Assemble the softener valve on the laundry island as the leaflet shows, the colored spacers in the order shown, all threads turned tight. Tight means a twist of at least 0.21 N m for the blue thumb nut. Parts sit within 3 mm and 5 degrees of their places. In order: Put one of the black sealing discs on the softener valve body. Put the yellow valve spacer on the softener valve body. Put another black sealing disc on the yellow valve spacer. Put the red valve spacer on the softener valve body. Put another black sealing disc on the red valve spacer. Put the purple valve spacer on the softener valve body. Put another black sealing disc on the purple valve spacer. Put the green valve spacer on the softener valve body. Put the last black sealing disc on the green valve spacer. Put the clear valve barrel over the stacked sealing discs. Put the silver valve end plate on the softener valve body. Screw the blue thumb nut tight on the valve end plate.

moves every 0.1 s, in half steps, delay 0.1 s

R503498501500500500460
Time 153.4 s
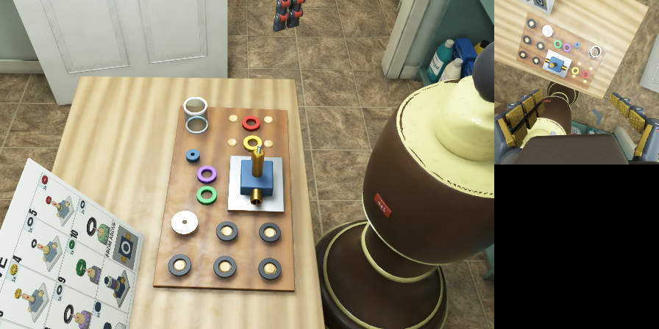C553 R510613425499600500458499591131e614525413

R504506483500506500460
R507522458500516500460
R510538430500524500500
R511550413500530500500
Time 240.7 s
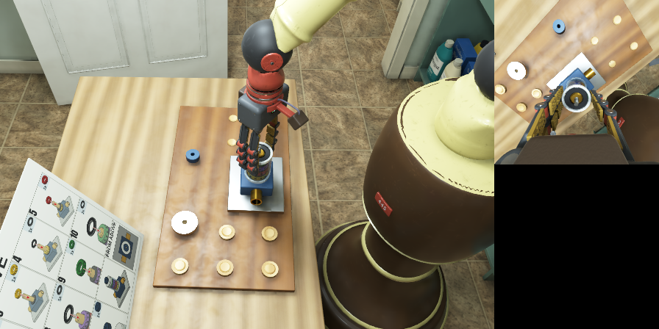C553 R510679392500600500564500577059e586538404

hold
hold
hold
R501468502
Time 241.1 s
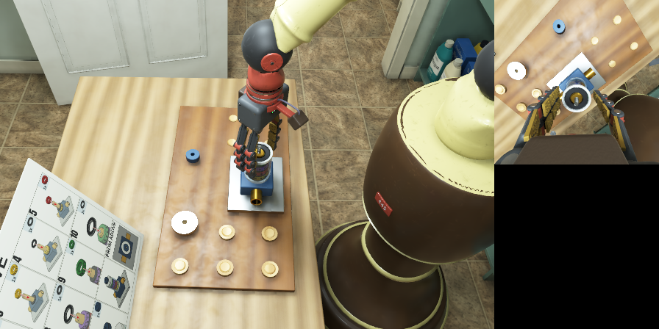C553 R510679392500600500564500577072e586538404

R500436500
R486414490
R469416477
R439444458
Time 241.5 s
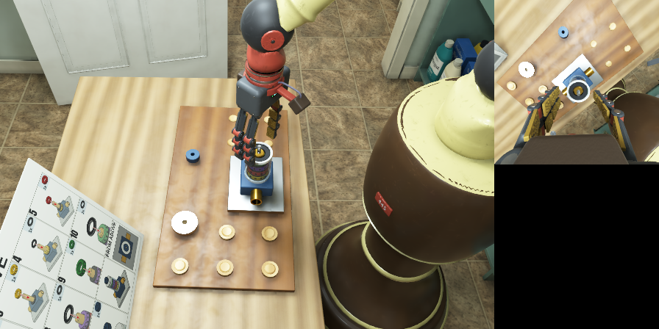C553 R508666391500600500564500577072e591535405

R417482443
R406504436
R407508438
R412516439
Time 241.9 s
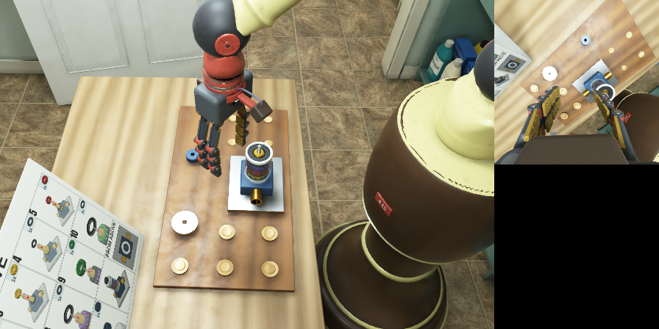C553 R491663379501600500564499577072e581538400

R419528442
R433554453
R450576465
R471578480
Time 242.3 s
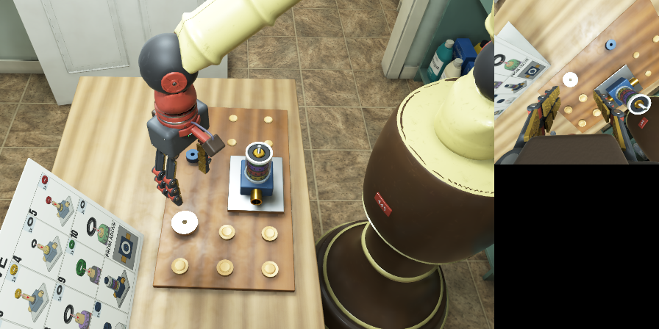C553 R475671368501600501564499577072e564549393

R490560492
R500532500
hold
hold
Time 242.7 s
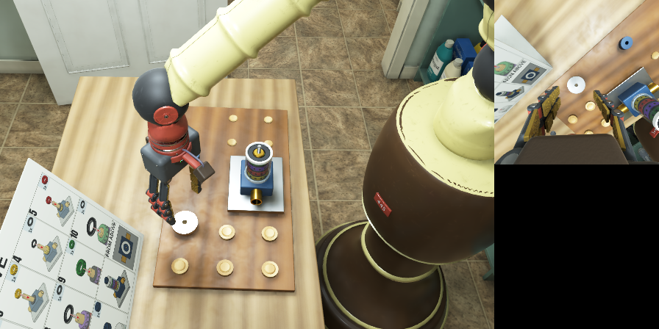C553 R472682366501600500564500577072e557556390

hold
hold
hold
hold
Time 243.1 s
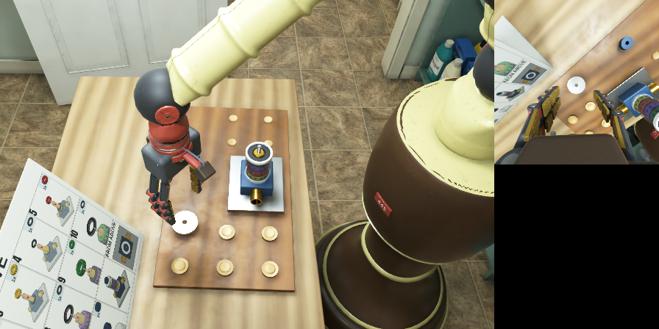C553 R472682366500600500564500577072e557556390

R500498500
hold
hold
hold
R504514502
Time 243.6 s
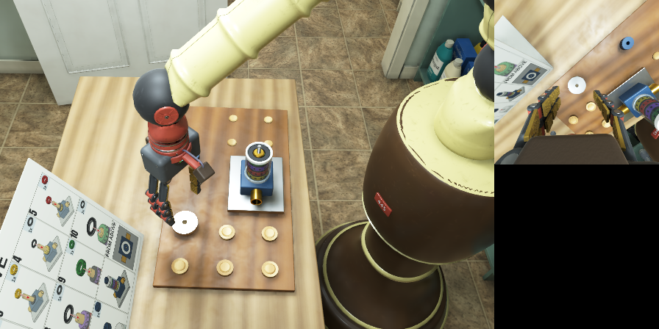C553 R471683365500600500564500577072e557556390

R504534502
R503550501
R502552499
R503548501
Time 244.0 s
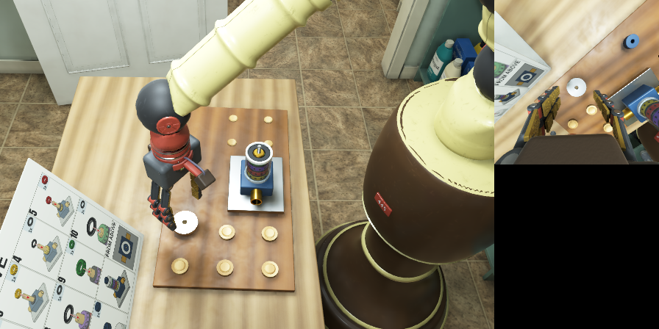C553 R471689366500600500564500577072e555559390

R504540502
R501530502
R503526501501500502473
R503516501
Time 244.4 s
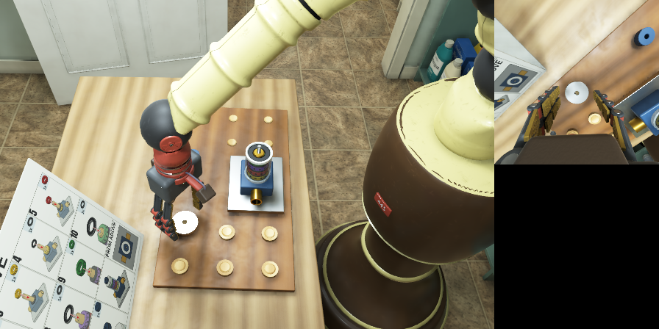C553 R472699365500600500564500577072e551564389

R503506501
R501500502498500501500
hold
hold
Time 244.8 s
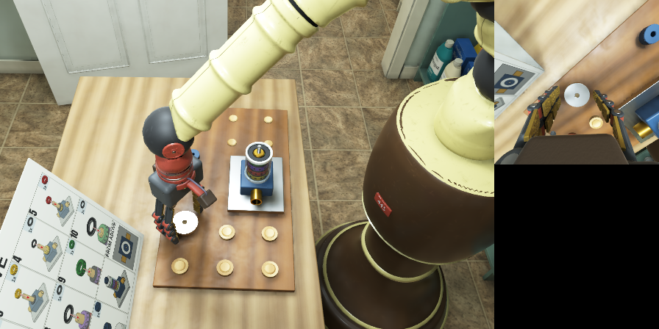C553 R472702365500600500564500577070e550565388

hold
hold
hold
R503478501
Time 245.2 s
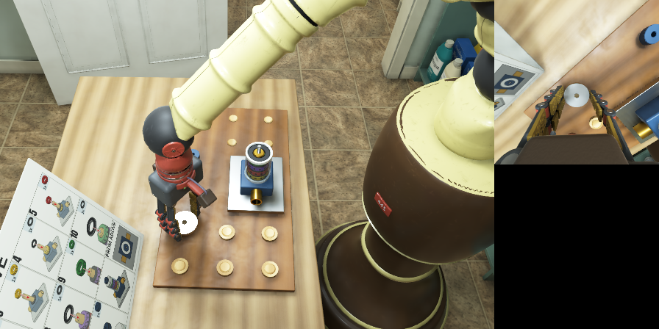C553 R472702365500600500564500577054e550565388

R503454501
R501426502
R504410502
R505396504
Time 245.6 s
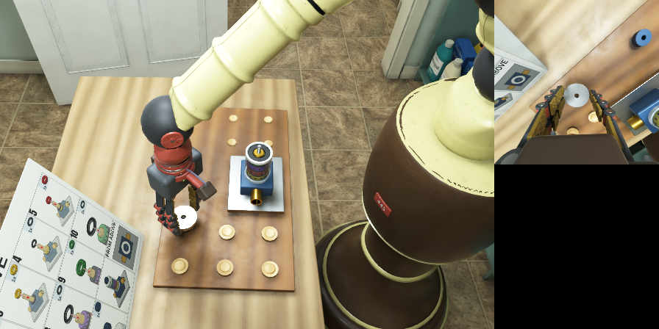C553 R472694365499600500564501577054e554561389

R511392507
R528400518
R545412531
R566438546
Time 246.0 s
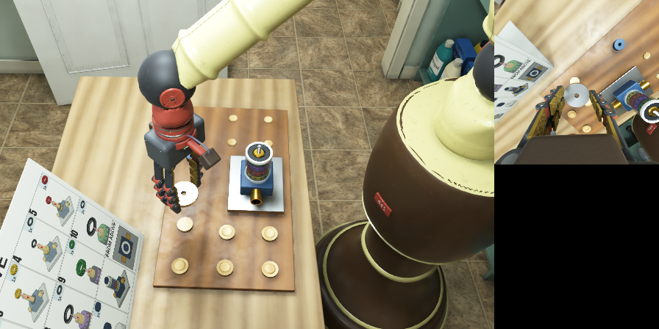C553 R474672367499600500564501577054e563550393

R580462556
R589486562
R589496562
R588502561
